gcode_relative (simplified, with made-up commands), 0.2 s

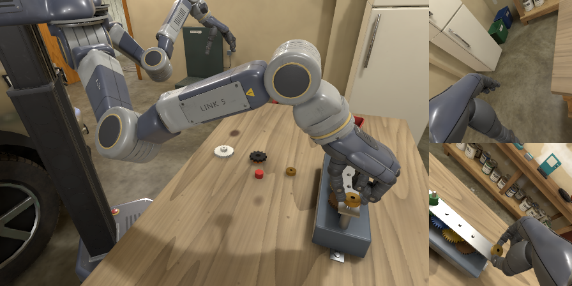R 471 -692 124, 1 -1 -100, 83 -56 1, 9, tips 15 31 124, 15 64 125, 6 45 63, -10 42 56, -22 41 51. L 542 133 186, 0 0 -100, -100 0 0, 96, tips 15 12 123, 21 -106 124, 4 -106 125, -13 -107 122, -28 -104 102. Base. Camera 174 -912 429, 25 81 -53, 95 -32 -5

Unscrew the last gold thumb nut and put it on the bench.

T1 G91 G1 X-3.9 Y6.7 Z12.1 A-0.1 B-0.3 C-0.5 S0.0
